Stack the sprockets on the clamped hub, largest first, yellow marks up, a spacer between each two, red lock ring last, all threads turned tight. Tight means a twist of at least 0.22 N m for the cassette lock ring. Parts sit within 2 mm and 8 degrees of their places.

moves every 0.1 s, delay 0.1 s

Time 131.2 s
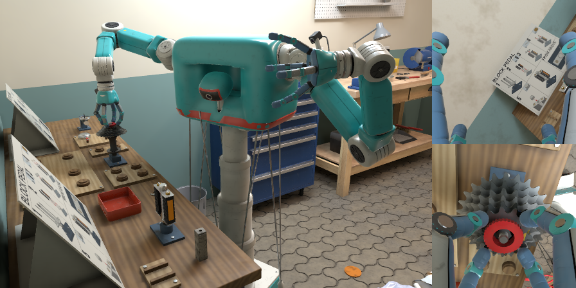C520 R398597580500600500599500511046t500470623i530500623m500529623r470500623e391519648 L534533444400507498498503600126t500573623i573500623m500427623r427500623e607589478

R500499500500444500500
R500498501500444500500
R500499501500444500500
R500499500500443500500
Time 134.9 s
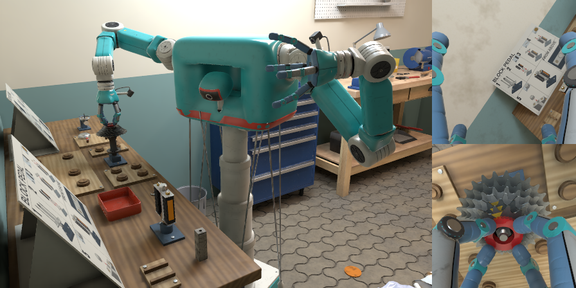C520 R398596580500600500432500427028t500480622i522500622m500522622r478500622e391519648 L534533443400507498498503600126t500573623i573500623m500427623r427500623e607589478

R500501502500557500500
R500501502500557500500
R500501502500557500500
R500501502500557500500
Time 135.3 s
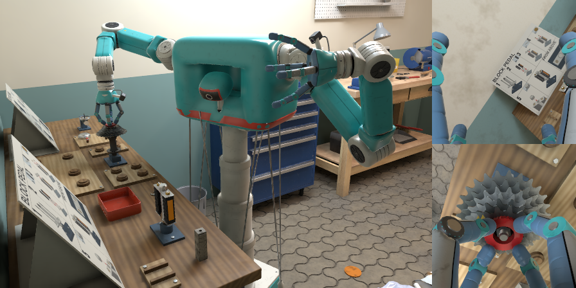C520 R398596580500600500400500502028t500480622i522500622m500522622r478500622e391519648 L534533443400507498498503600126t500573623i573500623m500427623r427500623e607589478

R500501502500557500500e500497499
R500501502500557499500
R500501501500557499500
R500501501500552500500
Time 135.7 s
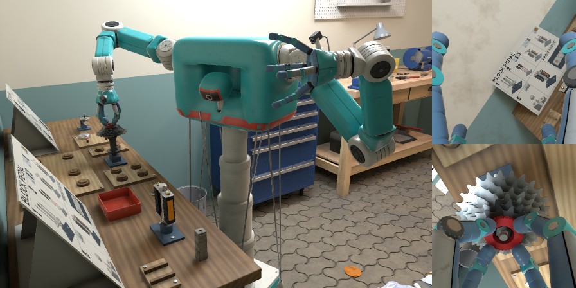C520 R398596580500600500434500575028t500480622i522500622m500521622r478500622e391518648 L534533443400507498498503600126t500573623i573500623m500427623r427500623e607590478

R500501501500534500500
R500501501500513500500
hold
hold
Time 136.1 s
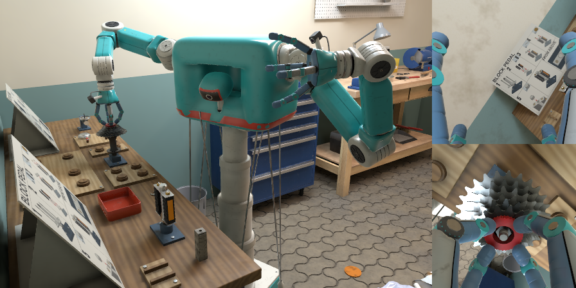C520 R398596580500600500460500591028t500480622i522500622m500521622r478500622e391518648 L534533444400507498498504600126t500573623i573500623m500427623r427500623e607590478

Rr504500499
Rt500498500i499500500m500499500r501500500
Rt500494501i504500501m500504501r496500501
Rt500491501i508500501m500508501r493500501
Rt500491501m500509501r492500501
Rt500493501i507500501r494500501
Rt500498500i503500500m500503500
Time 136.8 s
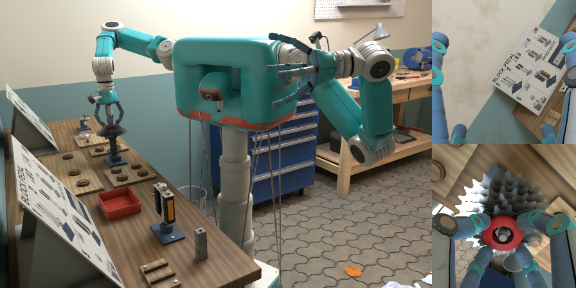C520 R398597580500600500459500591044t500471623i528500623m500528623r472500623e391518647 L534533444400507498498503600126t500573623i573500623m500427623r427500623e607590478

Ri501500500r499500500
Rt500501500
hold
R501499501500496500500
R501498501500477500500
